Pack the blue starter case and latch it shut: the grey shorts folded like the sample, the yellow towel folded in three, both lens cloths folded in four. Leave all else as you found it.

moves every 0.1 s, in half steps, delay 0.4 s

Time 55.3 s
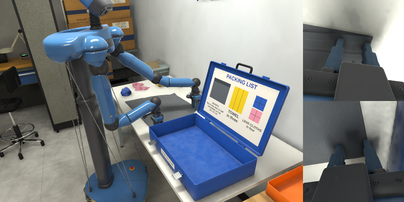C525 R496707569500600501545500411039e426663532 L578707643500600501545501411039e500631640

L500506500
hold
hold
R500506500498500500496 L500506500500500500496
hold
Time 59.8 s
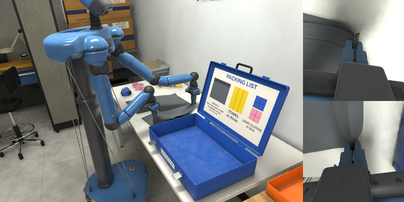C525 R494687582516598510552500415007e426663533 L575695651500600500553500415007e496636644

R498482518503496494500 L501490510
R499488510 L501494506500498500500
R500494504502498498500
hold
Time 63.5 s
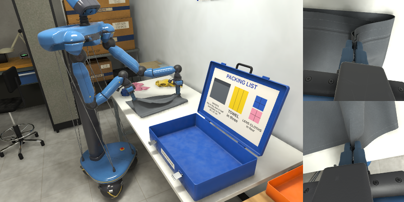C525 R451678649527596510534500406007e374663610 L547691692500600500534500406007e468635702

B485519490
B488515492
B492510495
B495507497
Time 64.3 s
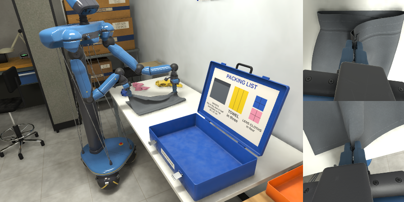C525 R443678666528596508527500404007e362663635 L541691703500600500528500404007e463635719

hold
hold
hold
hold
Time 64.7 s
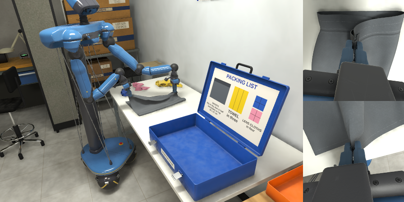C525 R443678666528596508527500404007e362663635 L541691703500600500528500404007e463635719

hold
R498502505 L501500502497500499500
R495506513501498502500 L502500504497498497500
R492510521501496506500 L503500507491496495500
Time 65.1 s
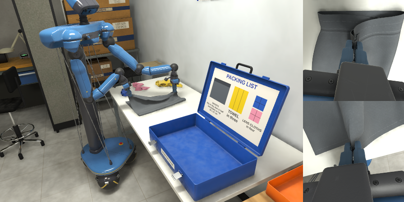C525 R443678666528596508527500404007e362663635 L541691703500600500528500404007e463635719

R489514531501494508500 L505502511489494494500
R488520538501494508500 L507506512486494493500
R487524540500494511500 L508508514483494490500
R487524540500492511500 L506508515483492490500
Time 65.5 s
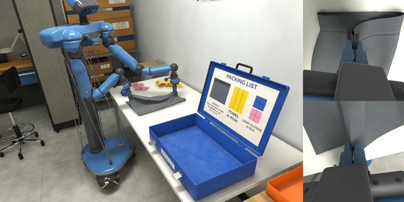C525 R442679668527596508528500404007e362663635 L541691703501600498528497404007e462636720

R487524536502492510500 L506508513483492490500
R488526533502492510500 L503508512483492490500
R489526531502492510500 L501510513483492490500
R490526528502494510500 L500512511483492490500
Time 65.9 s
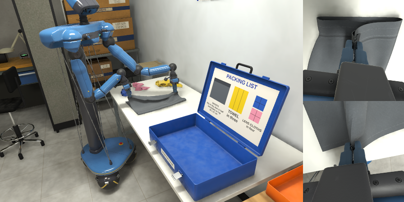C525 R439685677518598510534503406007e365662637 L543693707509598485533483407007e458640725

R491526525500494511500 L500512511483494490500
R491528525500494511500 L498514512484494487500
R492528523501494513500 L498516512484492487500
R493528520502494510500 L498518512482492488500
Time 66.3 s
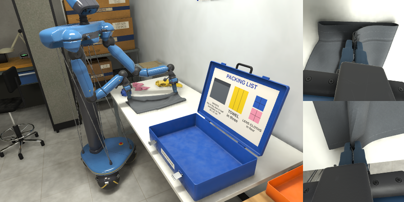C525 R437691684510599512538507408007e367662639 L543696709517595473537468413007e453645730

R495528519502492510500 L498518512483494490500
R494528516500494511500 L498518510485494491500
R496522511501496508500 L499516507487494490500
R497516508502496506500 L499512507491496493500
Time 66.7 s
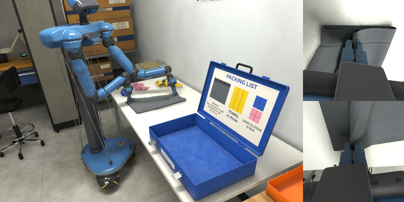C525 R435697689501599512542511410007e370661641 L543699711527588462538453420007e447649733

R498510505 L500508504496498495500
hold
hold
R500500500498500501500
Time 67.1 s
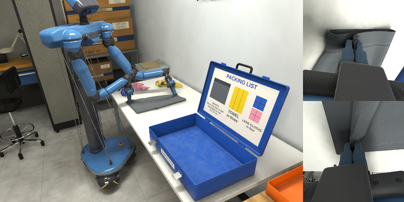C525 R435703692494599513545514412007e372661642 L543703713534582454537444426007e443651735

hold
hold
R497498499 L499498503500500500496
R496498500503500501515 L498494505498500501514
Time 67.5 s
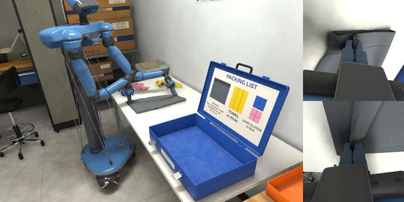C525 R435703692494599513545514412007e372661642 L543703713535582454537443427007e442652735

R492498501505500502500 L495492509
R491498504506500504524 L495490513500498500526
R488496514511500506500 L491488519
R486496523514500507527 L488490523500500500522
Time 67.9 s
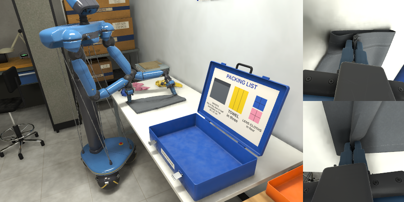C525 R434703692494599513545514412007e372661642 L542703714535581454537443427005e442652736

R488494527514500507500 L487492525503500501500
R490492528514500507500 L486492528503500503500
R490490528514500507500 L486492528506500504500
R490488526513500505500 L486490528508500503500
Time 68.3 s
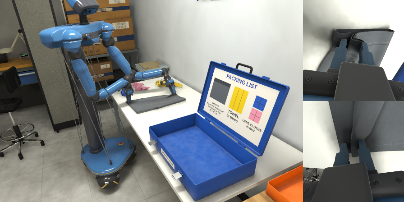C525 R432703695490597520544523413036e371661642 L541701718535581454537443427035e440653737

R492486521513500505500 L487488525508500503500
R494486516511500506500 L486488523509500505500
R499484509508500503500 L486486519511500504500
R502484504504500500500 L489484516512498503503
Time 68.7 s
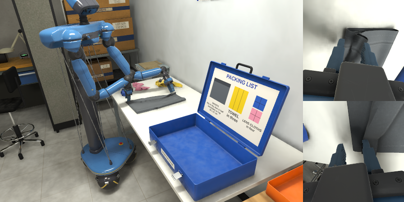C525 R429701701485594530543534416035e372661642 L537699724534584458539447425035e439653738

R502482499 L488482512512498503500
R502480499501502497503 L487478510514500503500
R503478501503502497500 L486476508514500503500
R503476501502500499504 L486474508512498503500
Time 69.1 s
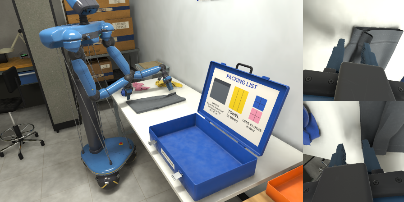C525 R429697703483592536542540418035e372661642 L535696729531588465541454421035e438654738

R506472499502500499500 L486472508512498503500
R506472499501502497500 L485470506514500503500
R506474499501502497500 L486472502512500503500
R506476499502500499500 L487474501511498504503
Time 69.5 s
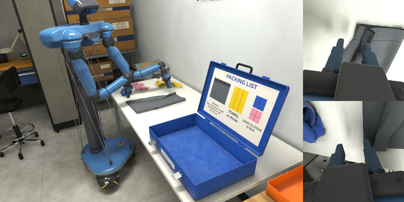C525 R429693703484591537542540418039e372661642 L532691731530592473542462418038e437654737

R504482500502500499500 L491480499508498503500
R502488499 L496488500504500500500
hold
L500498500
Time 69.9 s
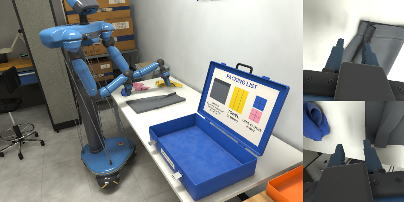C525 R431687703486591538542541419039e374661643 L528684732527595483544472415038e437654736

R500500500
hold
hold
R500500500
hold
